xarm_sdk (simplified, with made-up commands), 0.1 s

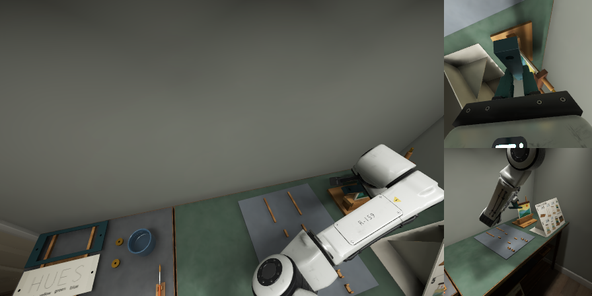R 802 -275 233, 23 -50 -83, 97 18 16, 23. Base. Camera 522 195 720, 68 0 -73, 1 -100 0
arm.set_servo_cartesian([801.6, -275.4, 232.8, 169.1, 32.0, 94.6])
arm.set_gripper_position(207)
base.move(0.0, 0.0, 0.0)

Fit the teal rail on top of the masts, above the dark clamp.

arm.set_servo_cartesian([822.6, -325.4, 265.1, 177.3, 36.0, 95.2])
arm.set_gripper_position(113)
